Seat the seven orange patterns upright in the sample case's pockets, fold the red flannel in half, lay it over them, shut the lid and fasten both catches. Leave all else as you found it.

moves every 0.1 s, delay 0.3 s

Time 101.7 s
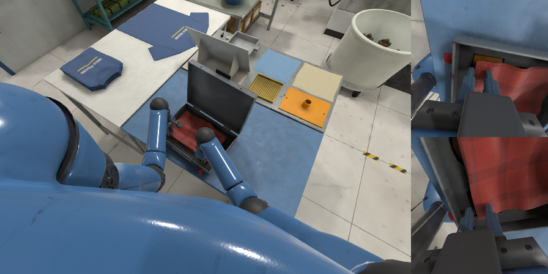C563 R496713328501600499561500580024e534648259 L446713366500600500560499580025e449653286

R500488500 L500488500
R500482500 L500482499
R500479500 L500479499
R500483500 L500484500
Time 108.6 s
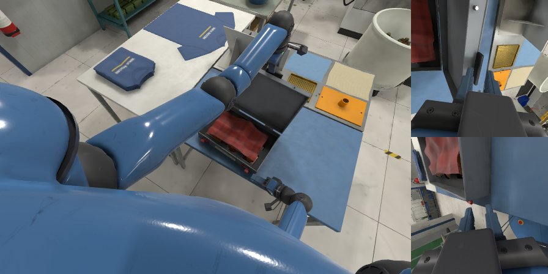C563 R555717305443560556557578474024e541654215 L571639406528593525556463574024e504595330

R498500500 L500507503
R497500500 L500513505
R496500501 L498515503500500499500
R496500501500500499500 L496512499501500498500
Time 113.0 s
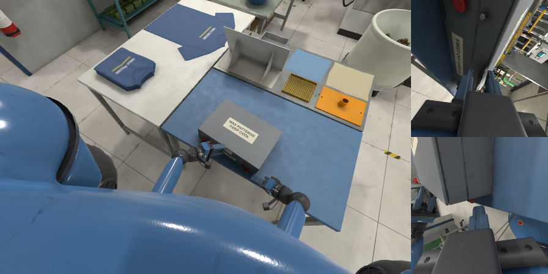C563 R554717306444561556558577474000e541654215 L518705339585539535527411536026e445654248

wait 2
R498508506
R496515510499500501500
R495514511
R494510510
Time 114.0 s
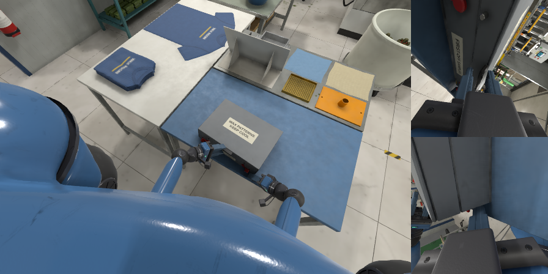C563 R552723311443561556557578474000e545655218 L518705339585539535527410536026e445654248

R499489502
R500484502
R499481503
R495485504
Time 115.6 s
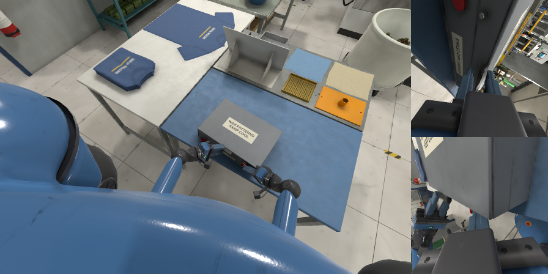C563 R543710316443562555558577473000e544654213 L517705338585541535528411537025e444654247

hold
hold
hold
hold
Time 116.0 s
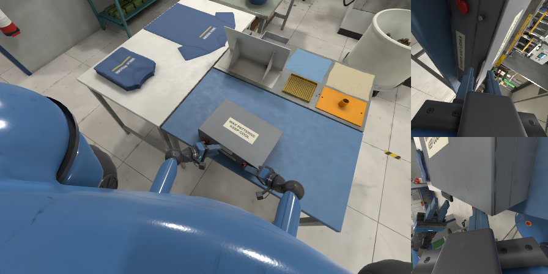C563 R546708315443561555557577473000e545654213 L513702336584541534528412537024e446653242

R499500499
hold
hold
L500500500
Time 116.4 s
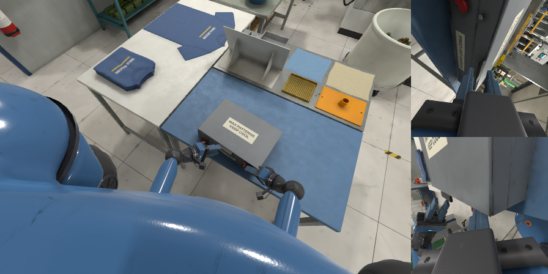C563 R546708315443561555557578473000e544654212 L512702336584541534528412538024e445653242

hold
hold
R499492499 L498494501501502500476
R499483500501500500500 L496489503502504501500
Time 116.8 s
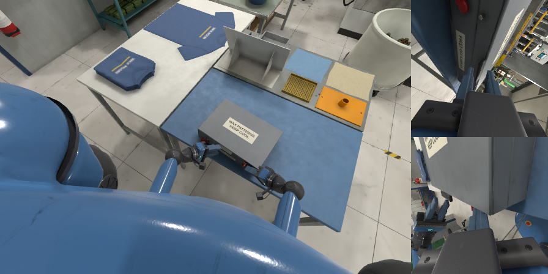C563 R546708314443561555557578473000e544654212 L512702336584541534528412537024e445653242

R498474502 L492490507505508502500
R494469506 L489494511507513503500
R486476517 L486498513508516504500
R477488528 L485500513508516505500
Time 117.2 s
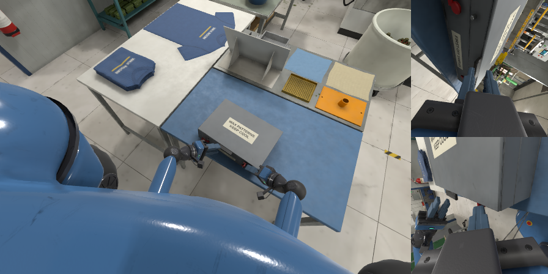C563 R545703315443560556557578474000e544654212 L511699337585542531531411534013e446653243

R472495536 L485501514508516505500
R469498538 L485501514508517505500
R468499539 L484501513508517505500
R468500539 L484501512508516504500
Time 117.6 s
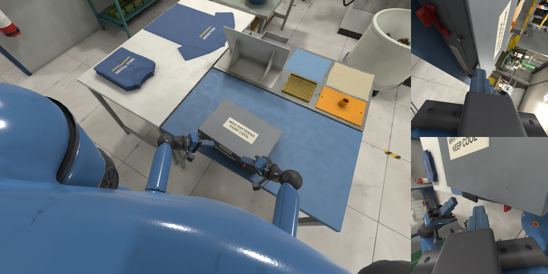C563 R538695323443561556557578474000e547654213 L505698342588544516542410514000e450655253

R470500537 L484501513509516505500
R474501533 L484501513509516505500
R482507523 L484501513508516505500
R490513514 L484501513508517505500
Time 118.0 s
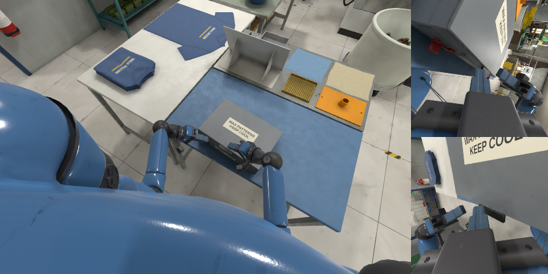C563 R522694343443560556557578474000e552656230 L497698349586550498550414487000e450655272

R496515506 L484501513508517505500
R499513501 L484501513508516505500
R500509499 L484501513508516504500
R500505499 L485504512507515504500
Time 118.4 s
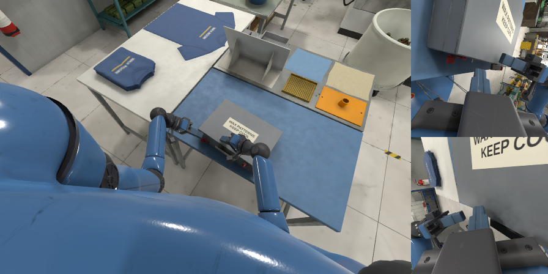C563 R516698350443560556557578474000e552655237 L490699354581557484550420467000e449654282

L487515510504512503500
L490526508499509502500
L494532505495506501500
L498532501493502501500
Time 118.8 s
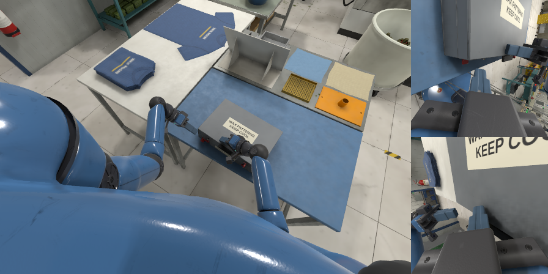C563 R516701350443560556557578475000e552655238 L483701360572564473544427447000e447650296

L500526499494500501500
L500517499496500500500
L500508499498500500500
hold
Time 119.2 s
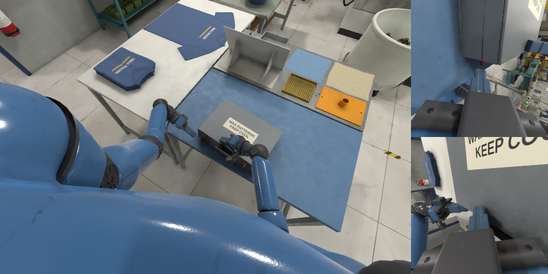C563 R516701350443560556557578474000e552655238 L481714361570561463541424450000e446642310

R500504499
hold
L501501500
L504507499
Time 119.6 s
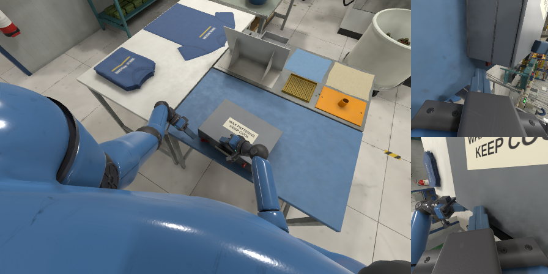C563 R516701350443560556557578474000e552655238 L481717361570560461540422452000e446638317

L508514498499499501500
L510514497
L511510497
L510506495
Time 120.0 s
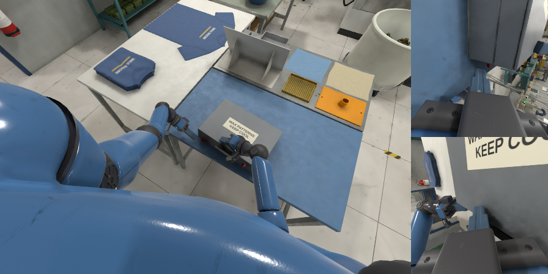C563 R516701350443560557557578475000e552655238 L482720360570560461541422452000e446638318

L509502494
L507498495
L504494498
L501491500
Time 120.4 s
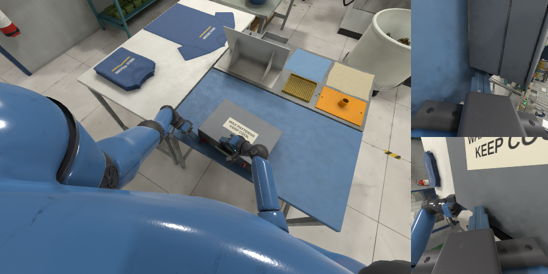C563 R516701350443560556557578474000e552655238 L487723358569561461542422453000e448635321

L501486500
L501481499
R500504499 L504479496
R500504499500500499500 L506484494
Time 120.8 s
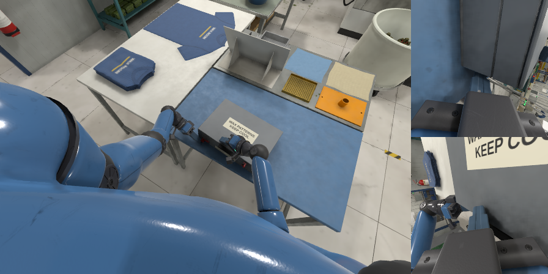C563 R516701350443560556557578474000e552655237 L488722357569562462543423453000e449640313

L508485495
L508488494
L508491494
L507495495
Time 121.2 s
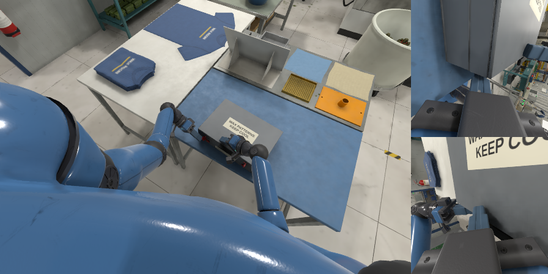C563 R516701350443560557557578475000e552655238 L490714356569561462542423452000e450645307

L506497497
R500502499
R500499499
R500493499 L498496502
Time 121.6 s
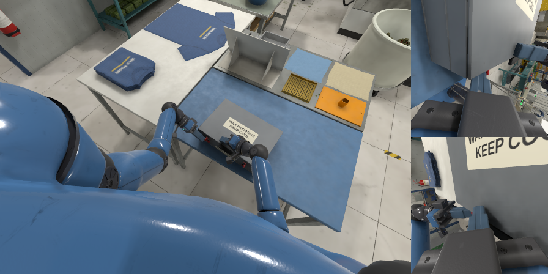C563 R516701350443560557557578475000e552655238 L493710353569561462542423452000e451648301

R500486499 L494493505
R500487499 L494495505
hold
R500499500
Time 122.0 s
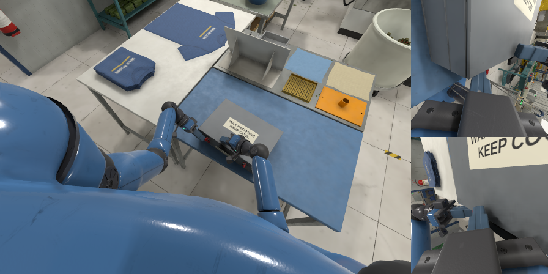C563 R516697350443560556557578474000e552655237 L492709354569561461542422453000e450647301

hold
R500499500500500500540 L500499500500500500540
R500494500 L495497502
R501488498 L489495506
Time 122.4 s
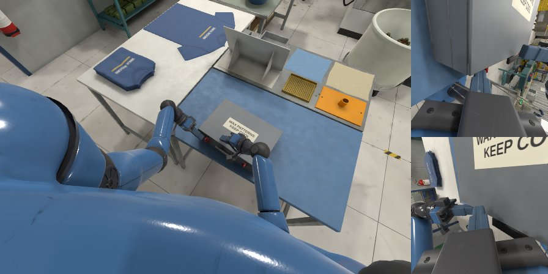C563 R516696350443560556557578474000e552655237 L492708355570561461542422453000e450647302

R504484489 L480489513
R507483479 L473482519
R511485469 L474480521
R515489460 L478482518
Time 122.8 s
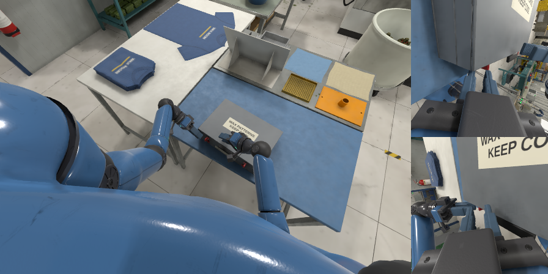C563 R516693349443560556557578474027e552655237 L488707357570561461542422453025e449647303

R516492457 L485486513
R515492458 L491491507
R513493464 L496496503
R511495471
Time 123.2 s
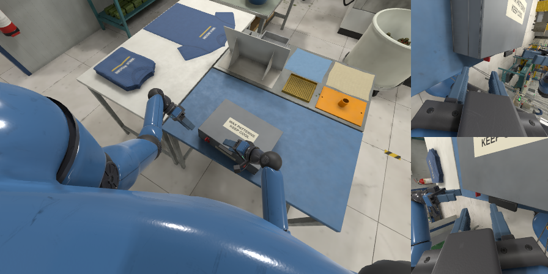C563 R522687334444561556557578474040e552655223 L477699365570561462541422453040e445642310

R507497480
R504498488
R502499495
R501500498
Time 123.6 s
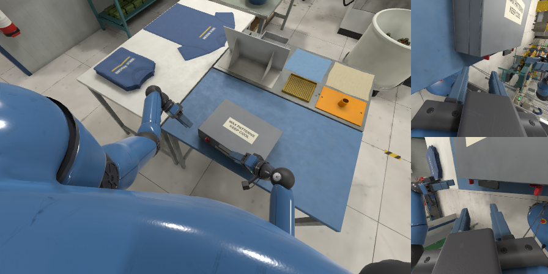C563 R528684319444560556557578474040e549653208 L475697367570561461541422453040e444641313

L500500500
hold
hold
hold
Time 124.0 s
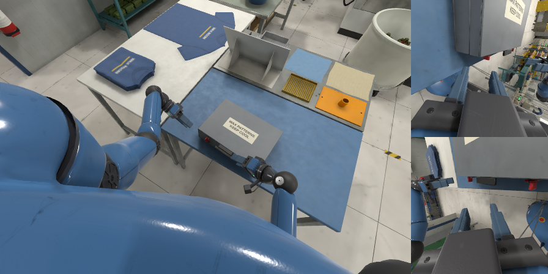C563 R529684317443560556557578474040e548653205 L476697367569561461542422453040e444641313

hold
hold
hold
hold
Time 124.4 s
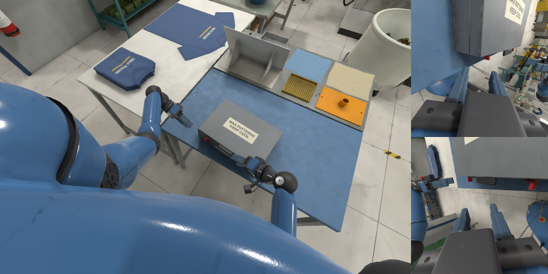C563 R529684317443560556557578474040e548653205 L475697367569561461542422453040e444641313

hold
hold
hold
hold
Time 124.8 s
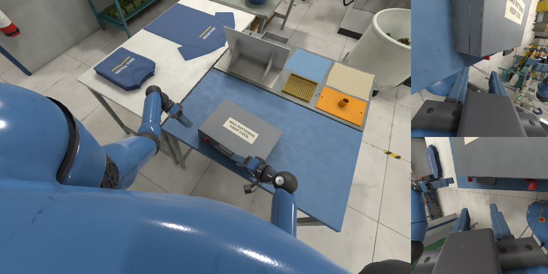C563 R529684317443560556557578474040e548653205 L476697367569561461542422453040e444641313

done
